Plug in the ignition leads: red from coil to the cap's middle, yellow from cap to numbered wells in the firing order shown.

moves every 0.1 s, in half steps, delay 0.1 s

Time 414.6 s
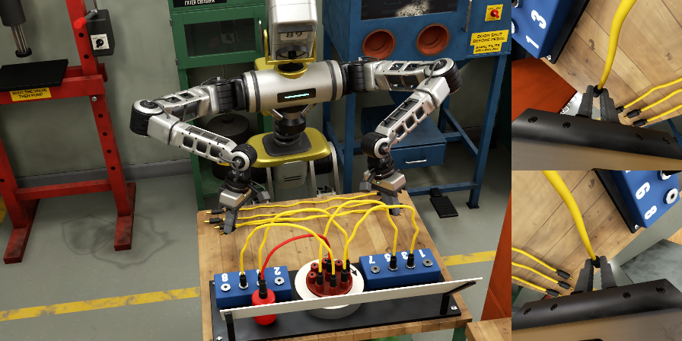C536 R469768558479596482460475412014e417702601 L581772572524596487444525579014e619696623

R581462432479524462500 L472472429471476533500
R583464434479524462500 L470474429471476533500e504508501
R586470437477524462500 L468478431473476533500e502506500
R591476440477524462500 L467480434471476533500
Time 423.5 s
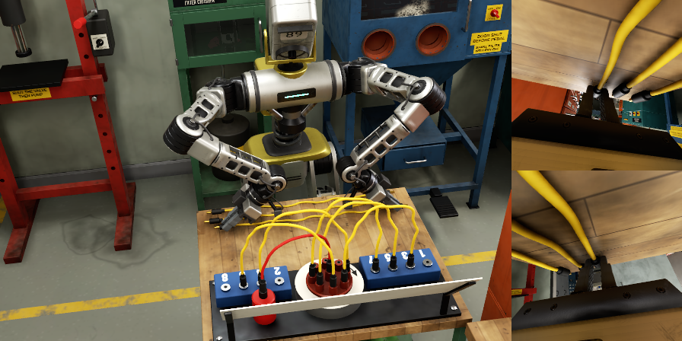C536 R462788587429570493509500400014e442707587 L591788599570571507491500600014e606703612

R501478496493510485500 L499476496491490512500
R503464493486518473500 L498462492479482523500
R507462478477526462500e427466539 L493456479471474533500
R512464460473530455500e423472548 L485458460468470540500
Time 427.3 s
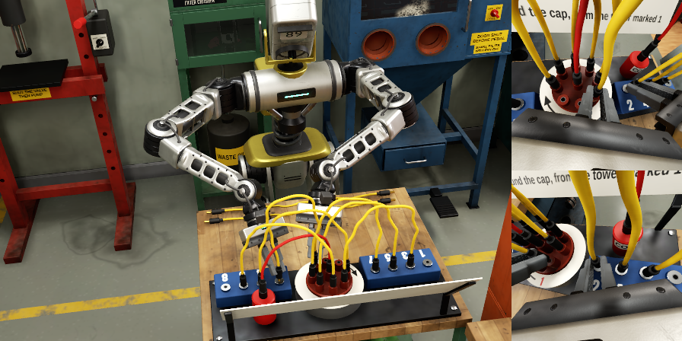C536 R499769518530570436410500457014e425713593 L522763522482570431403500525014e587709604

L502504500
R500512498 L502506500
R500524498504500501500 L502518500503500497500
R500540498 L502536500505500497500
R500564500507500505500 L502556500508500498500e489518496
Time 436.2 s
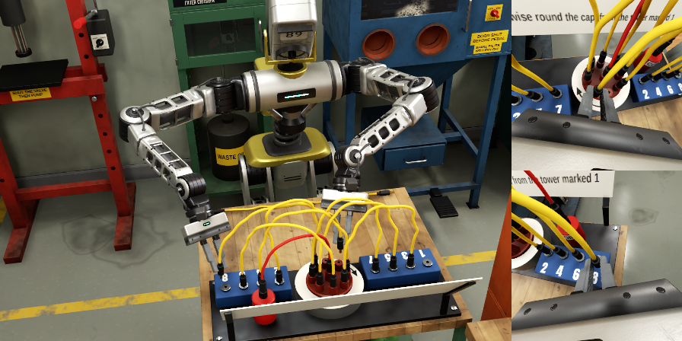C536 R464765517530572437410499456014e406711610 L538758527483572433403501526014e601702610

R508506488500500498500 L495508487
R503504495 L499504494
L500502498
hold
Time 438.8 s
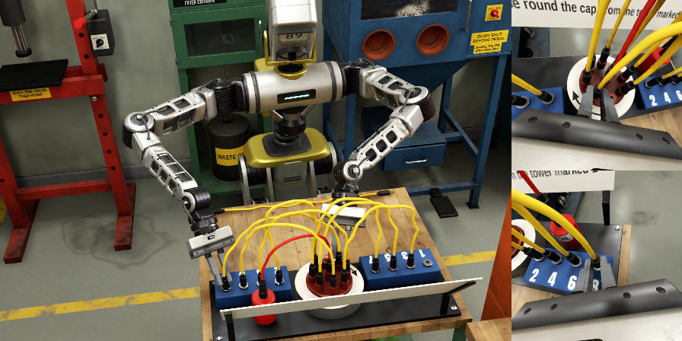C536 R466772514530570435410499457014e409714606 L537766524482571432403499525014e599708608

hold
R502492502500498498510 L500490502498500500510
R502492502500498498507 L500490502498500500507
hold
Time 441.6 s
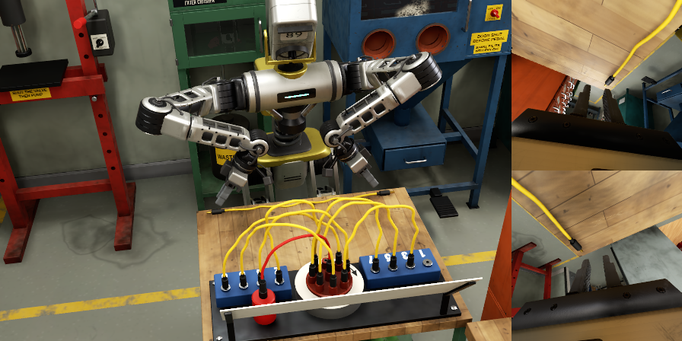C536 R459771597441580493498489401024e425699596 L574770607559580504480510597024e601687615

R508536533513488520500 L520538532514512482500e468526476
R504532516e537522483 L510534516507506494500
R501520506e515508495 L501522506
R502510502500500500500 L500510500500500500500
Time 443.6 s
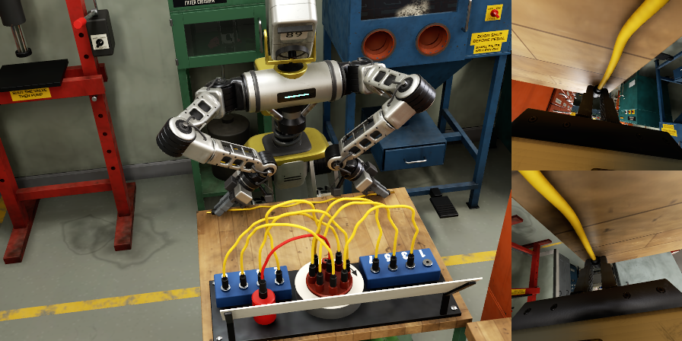C536 R455788604430571493510500400014e437710588 L585788616571570507490500600014e597700609

R500498500 L500500500
R500492500499502496500 L500492500497498505500
R501476496493508485500 L499478496489492515500
R504462489486516473500 L499464488481484525500e575478542
R512458473481524461500 L503462469473474533500e596482560
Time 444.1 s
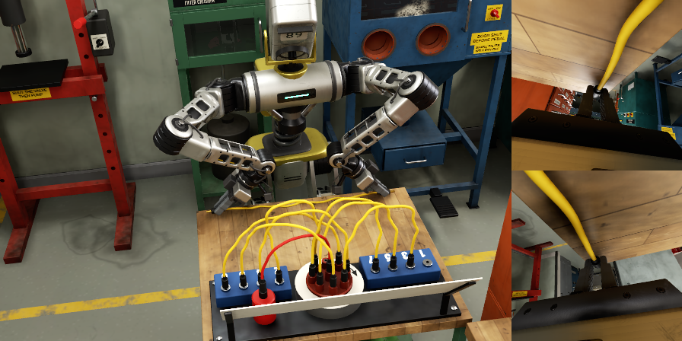C536 R455786604433574493507497400014e433708590 L585786615567574506488503599014e601697611

R522458452478528456500 L507466447466470539500
R532456433475528454500 L508466426466470540500
R544454420475528454500 L509464414468470538500
R556454413478526458500 L514466407467472536500
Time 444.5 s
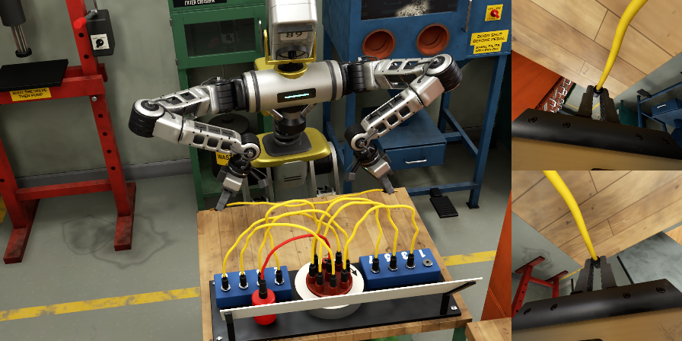C536 R460776594459591491484483403014e415702603 L585778604543590499464519591014e621693626

R566454411479524460500e499486506 L515466402469474534500
R575458413479522462500e515484493 L517468402471476533500
R581460414479522464500e523486483 L519470403473476533500
R588464417481522463500 L520474405472476531500
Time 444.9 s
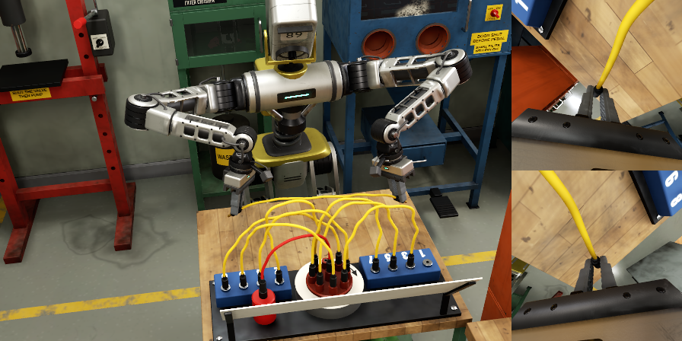C536 R474766575485597481459476412014e414699605 L589771583520597483440525576014e631696636

R593468420481522463500 L518476408472476531500e513514511
R597474423479522464500 L519480412472478531500e510514508
R600478426479522464500 L519482414472478531500
R601484430479522464500 L518488416473476533500
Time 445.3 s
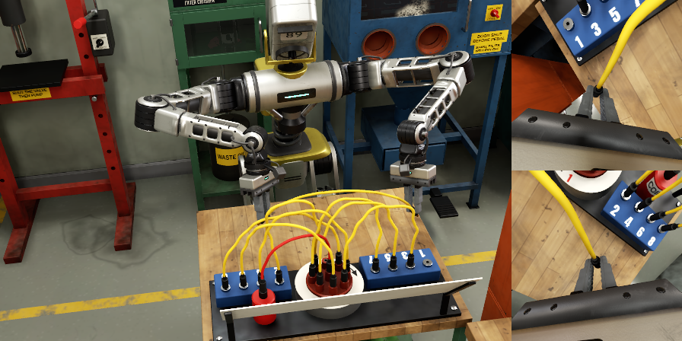C536 R494759557508594468439479424014e422698598 L593765563502594465422523559014e634699639

R601492430479522462500 L514492417473474533500
R598498427479522460500e552522468 L505496415471474533500
R590502424479522462500e555526469 L497502413471476533500
R570510431482520467500e544528476 L490510420476480528500
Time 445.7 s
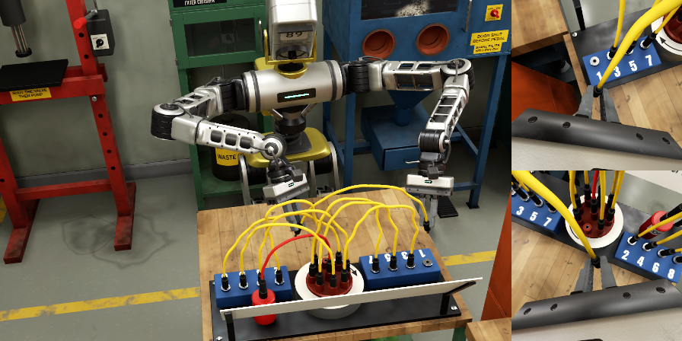C536 R516756541526583451422489438014e434701591 L597763544488583446408512538014e635705638

R550516441486516473500 L485516432481484523500
R532516458490508484500 L483514451487490513500
R519514475496504493500 L487512470495496505500
R509510488 L491508486498498502500
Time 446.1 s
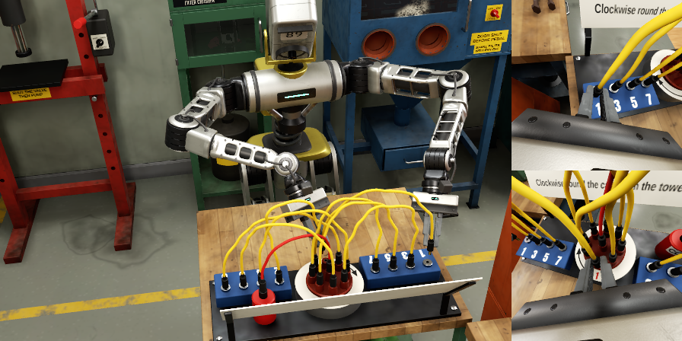C536 R528758528535572440414499449014e442707587 L595765529483571432403501525014e631710632

R503506495 L495504495
L498502498
R500500500
hold
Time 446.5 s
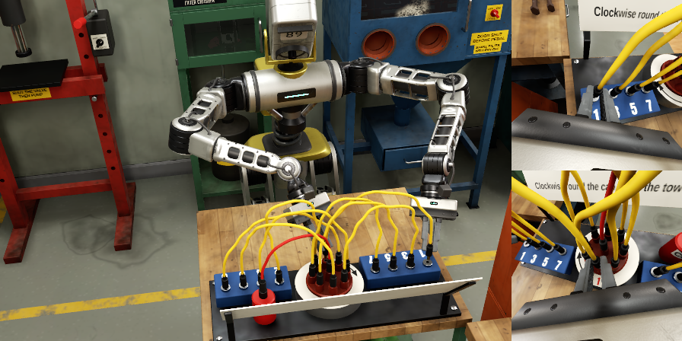C536 R529760526536571439414500449014e444708586 L594766527483571431403500525014e630711630

hold
R500504500 L500506500
R500508500498498500500 L498512500e497500497
R500510500 L500514500e497500497
R498512500 L500512500e497498497
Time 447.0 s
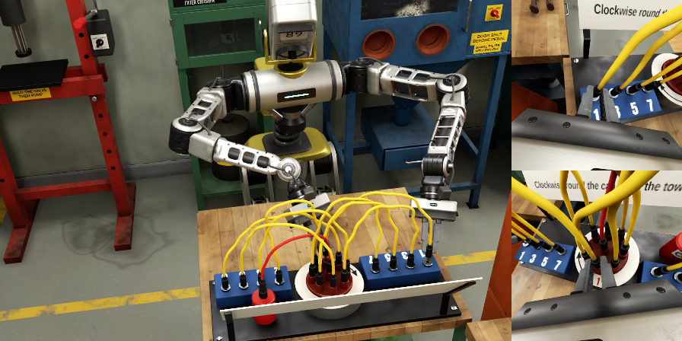C536 R529760526536571439414499449014e444708586 L594768527483571431403500525014e630711629

R500514500 L500512500e497502495
R500514500 L500512500e500508498
L500510500e500506498
L500510500
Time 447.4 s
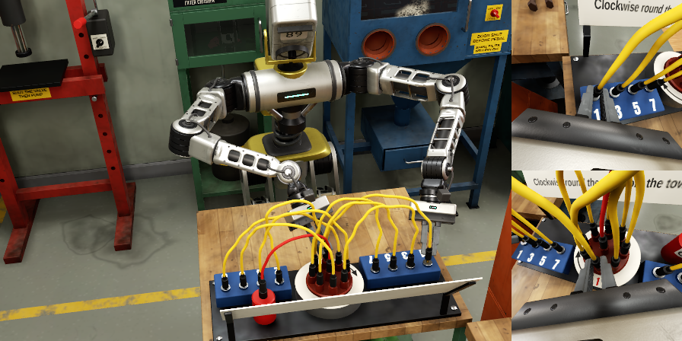C536 R529762526536570439414499449014e444710586 L594769527483570431403500525014e629711629

hold
hold
R500524500504502501500 L500524500504502499500
R500542500505502503500 L500540500506502499500
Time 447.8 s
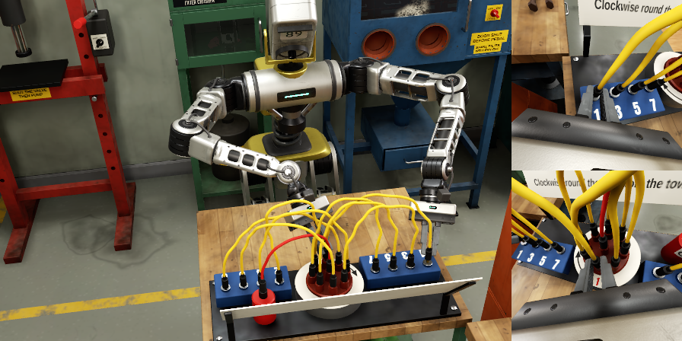C536 R529762526536570438414499449014e443710586 L594770527482570431403500525014e629711629

R500562500509500504500 L500562500510500498500
R498578500512500506500e513522495 L500576500512500497500
R498580500514500507500e517520494 L500578500514500497500
R498566500 L500566502
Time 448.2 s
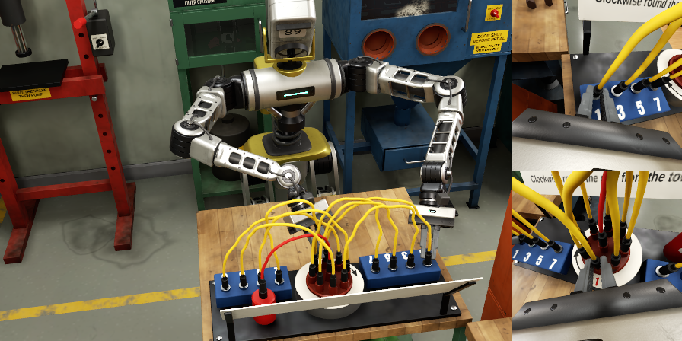C536 R529765526537569437414499449014e445712585 L594772527482569430403501525014e629714628

R500532500510500506500 L500532502510500498500
R500498500507500503500 L500500502506500499500
R498492500505500503500 L500492502
R498490500 L500490500502500500500
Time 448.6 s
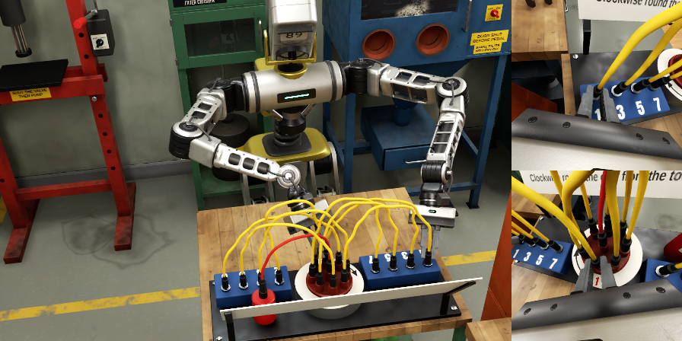C536 R529765526536570439414500449014e443711586 L594772527482571432403500525014e630714629

hold
hold
R498490500500500500510 L500490502498500500510
R498490500498500500507 L500490502498500500507e500490502
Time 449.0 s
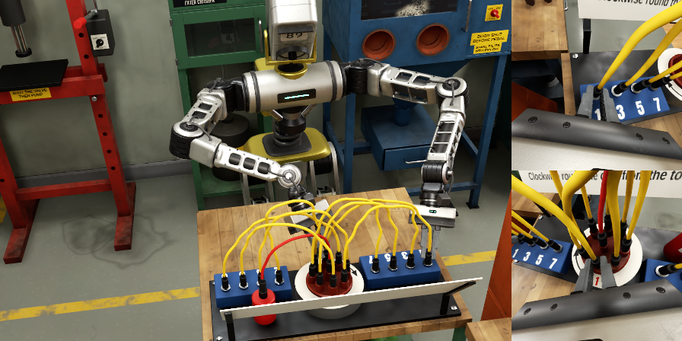C536 R529765526536571439414500449017e444711586 L594772527482571432403500525015e629713629

hold
hold
hold
R497500507 L501502506
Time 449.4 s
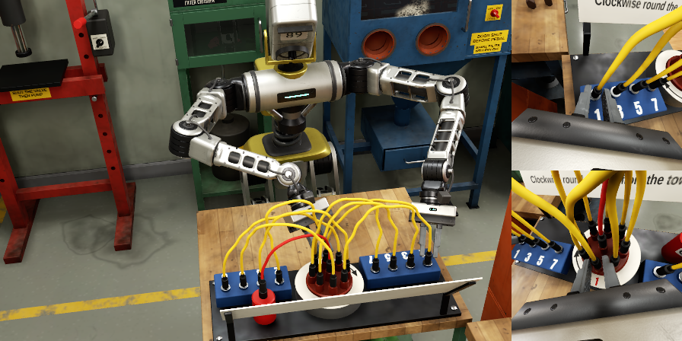C536 R529764526536570439414499449021e444710586 L594771527482571431403500525021e629712629

R493498514 L504498516
R481490533 L510490537
R469480554e453480519 L516482562
R456466578e439472528 L522466587
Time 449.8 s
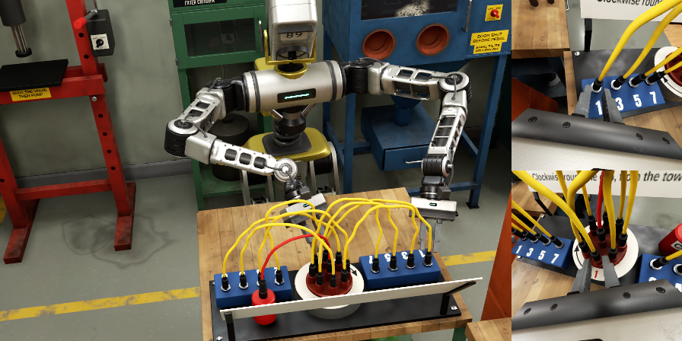C536 R526762531536570439414499449021e440710587 L595770533482571432403500525021e632711632

R447456592502500500529e428472537 L527454603500500500529
R447450590e431474540 L525450603
R453452580e441476540 L523452591
R465462561 L517462568
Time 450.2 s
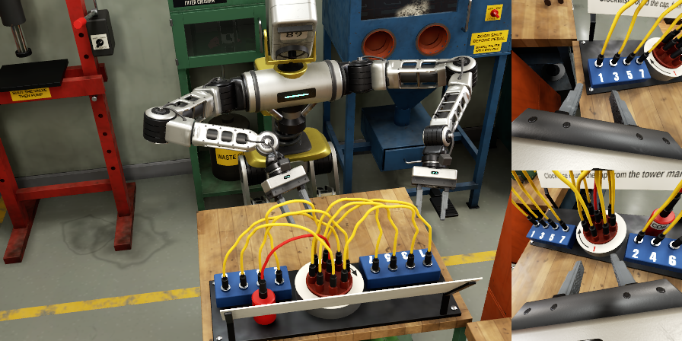C536 R515752550536570439414500449050e426704594 L600759554482570431403500525050e642709652

R475472543 L513472546
R485482524 L508482525
R494492510 L503490512
R498498502 L501498504
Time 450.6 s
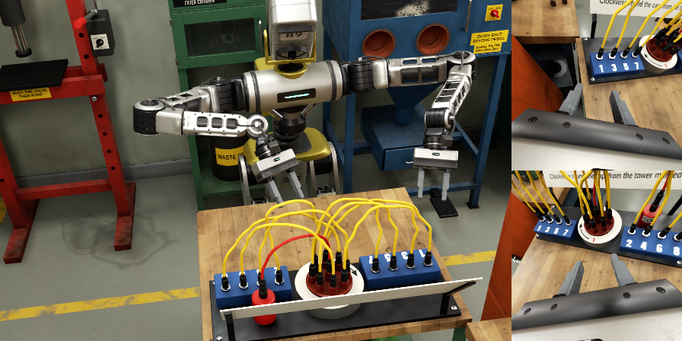C536 R510746558536570439414500449050e419701600 L603754563482571431403500525050e646710664

hold
hold
hold
hold
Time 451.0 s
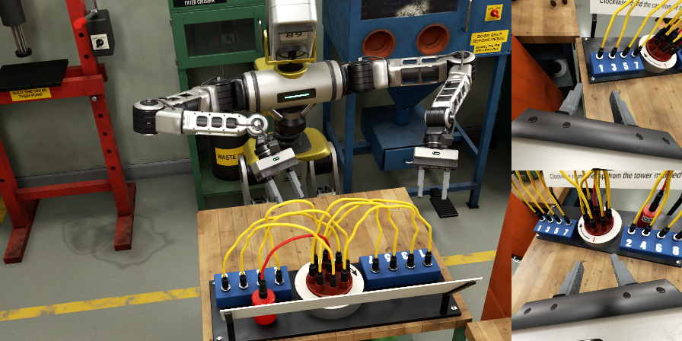C536 R510746559536571439414500449050e419701600 L603754563482571431403500525050e646711665

hold
R500500500
hold
hold
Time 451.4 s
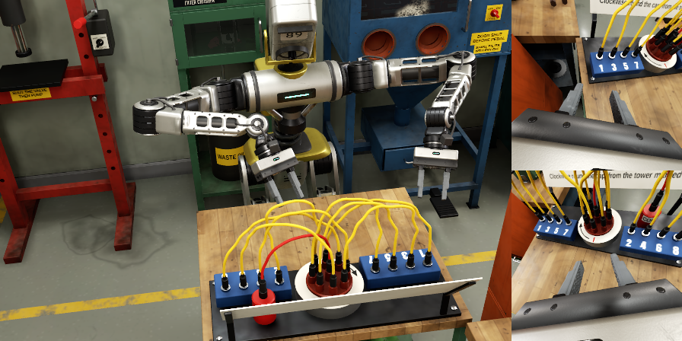C536 R510746559536571439414500449050e419701600 L603754563482571432403500525050e646711665

done
